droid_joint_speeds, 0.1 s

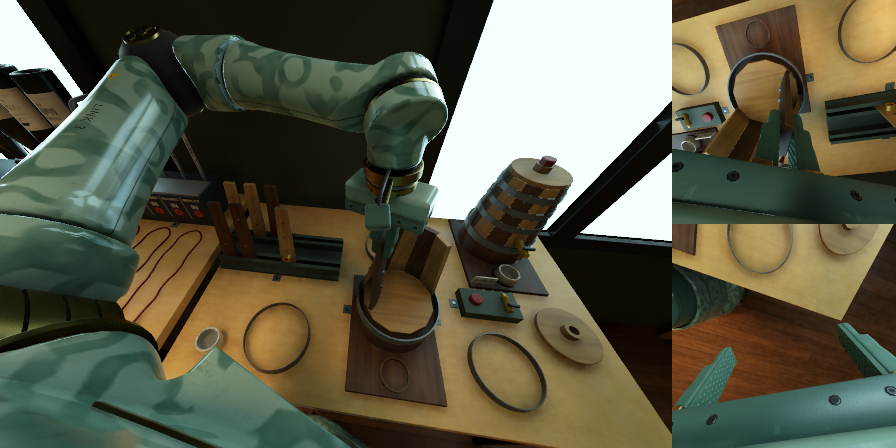R joints 115 79 -96 125 -122 119 132, 373 -357 289, 1 0 -100, 81 -59 1, 110. L joints 117 32 -96 118 -103 99 51, 387 86 307, -1 -7 -100, 6 100 -7, 10. Torso joints 316. Base. Head 29 45. Camera 145 39 594, 62 34 -71, 49 -87 0

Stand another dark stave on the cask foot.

[0.00, -0.01, 0.00, 0.01, 0.00, 0.01, 0.02, 0.00, -0.14, -0.72, 0.07, -0.73, -0.18, -0.05, 0.98, 1.00, 0.000, 0.000, 0.000, 0.00, 0.00, 0.00]
